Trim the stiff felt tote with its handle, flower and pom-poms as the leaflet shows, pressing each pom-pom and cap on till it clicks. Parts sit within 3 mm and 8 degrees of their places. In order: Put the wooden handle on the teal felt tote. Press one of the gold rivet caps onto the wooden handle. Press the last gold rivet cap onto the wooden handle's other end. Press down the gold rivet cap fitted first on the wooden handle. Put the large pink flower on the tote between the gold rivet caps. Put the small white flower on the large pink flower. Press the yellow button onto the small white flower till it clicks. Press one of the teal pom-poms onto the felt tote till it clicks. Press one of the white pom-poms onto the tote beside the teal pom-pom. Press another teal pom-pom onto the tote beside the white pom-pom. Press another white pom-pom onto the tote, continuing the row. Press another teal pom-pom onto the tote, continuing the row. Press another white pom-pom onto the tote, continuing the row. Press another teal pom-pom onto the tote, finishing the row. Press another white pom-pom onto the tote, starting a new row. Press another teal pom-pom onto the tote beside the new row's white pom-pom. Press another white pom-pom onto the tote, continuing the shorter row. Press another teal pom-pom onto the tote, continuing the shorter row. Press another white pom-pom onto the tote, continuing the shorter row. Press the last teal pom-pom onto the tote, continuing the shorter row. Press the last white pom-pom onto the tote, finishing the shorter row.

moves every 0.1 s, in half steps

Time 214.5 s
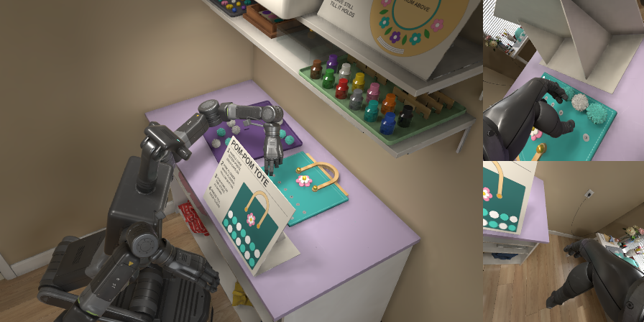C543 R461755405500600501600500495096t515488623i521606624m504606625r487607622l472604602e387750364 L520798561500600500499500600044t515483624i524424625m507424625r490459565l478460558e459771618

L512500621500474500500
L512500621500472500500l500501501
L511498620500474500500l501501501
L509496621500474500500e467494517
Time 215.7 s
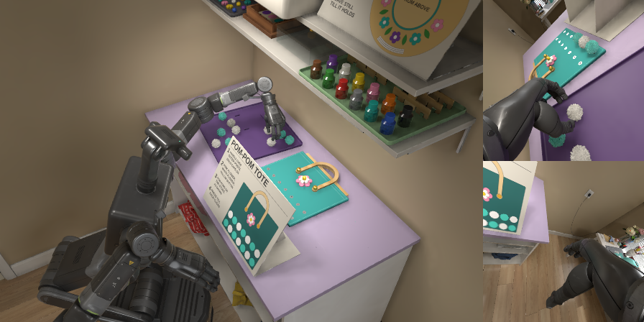C543 R461755405500600500600500495096t515488623i521606624m504606625r487607622l472604602e387750364 L526798613500600500460500592044t515483624i524424625m507424625r490459566l479461560e448772624

L499496499500500500500
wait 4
L496496498
hold
hold
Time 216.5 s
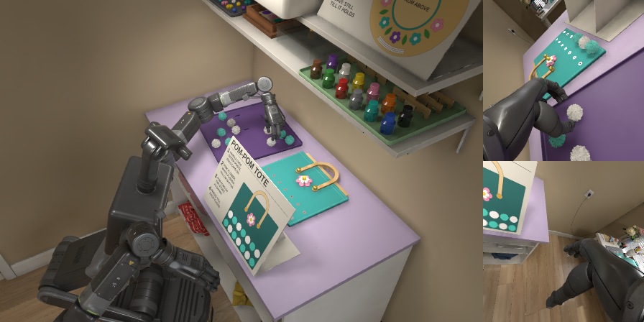C543 R461755405500600500600500495096t515488623i521606624m504606625r487607622l472604602e387750364 L526798613500600500460500592044t515483624i524424625m507424625r490459566l479461560e448772624

hold
L497516497
L496534496
L496544496t500495499i500502500m500503499r500500499l500500499
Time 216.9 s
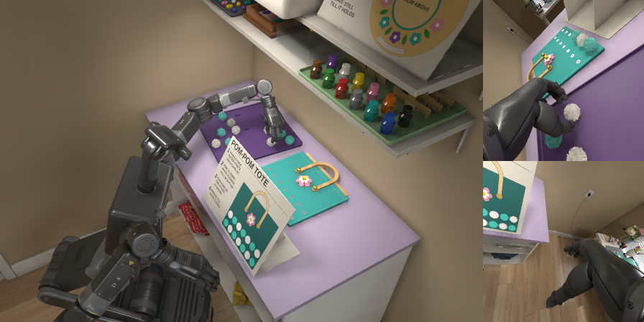C543 R461755405500600500600500495096t515488623i521606624m504606625r487607622l472604602e387750364 L526803613500600500460500592044t515483624i524424625m507424625r490459566l479461560e447773625

L497538497t500498500i500501500m500501500r500501500l500500499
L497524500t500495500i500502500m500502500r500500499
Lt500501500i500500501m500499500r499500500l500500501
Li500500501
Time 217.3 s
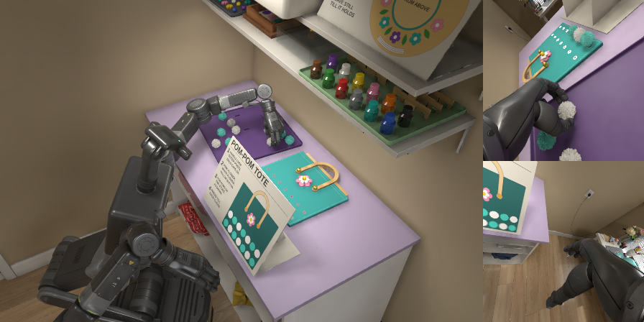C543 R461755405500600500600500495096t515488623i521606624m504606625r487607622l472604602e387750364 L525807613500600500460500592039t515479624i524425626m507425625r490460566l479461559e445775626

Lt500499500i500502500m500503500r500500501
L499498499t500492500i500507499m500509500
Lt500491500i500507499m500510500
Lt500496500i500505500m500505500
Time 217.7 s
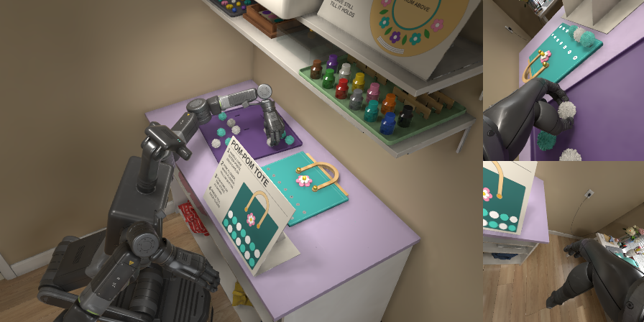C543 R461755405500600500600500495096t515488623i521606624m504606625r487607622l472604602e387750364 L525807612500600500460500592032t515477625i524430625m507431626r490460566l479461560e445775626

Lt500495499i500502500m500503499r500500499
Lt501481495i499508498m499509496r500500497l500500498
Lt503468489i498514496m499515494l501500497
Lt503465487i498516495m499517493r500500497
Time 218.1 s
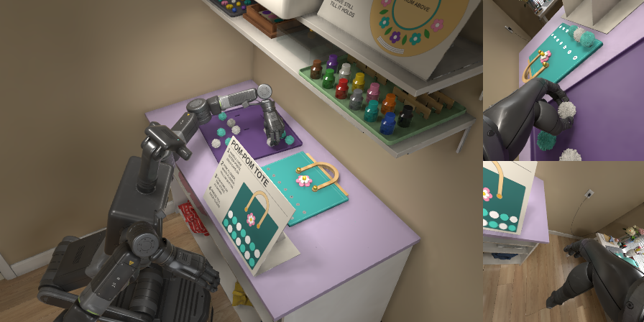C543 R461755405500600500600500495096t515488623i521606624m504606625r487607622l472604602e387750364 L525807612500600500460500592029t515476624i524431625m506431625r490460564l479461558e445775626

Lt503465487i498517495m499518493r500500497l501499497
Lr500500497
Lt502473491i498513496m500515495r500500497l500500498
Lt502476492i498512497m500513495r500500497l500500498
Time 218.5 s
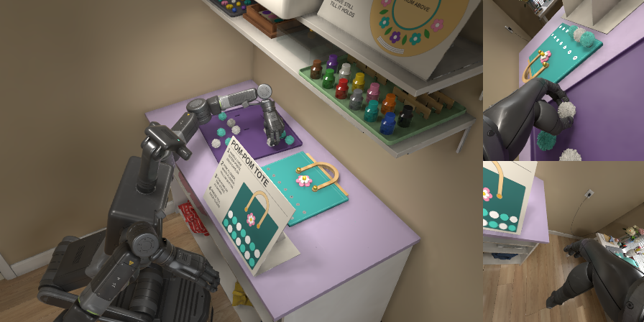C543 R461755405500600500600500495096t515488623i521606624m504606625r487607622l472604602e387750364 L525807612500600500460500592028t515475624i524432625m506431625r490460561l479460555e445775626

Ll500500498
Lr500499497l500499498
L499484499
L499460499
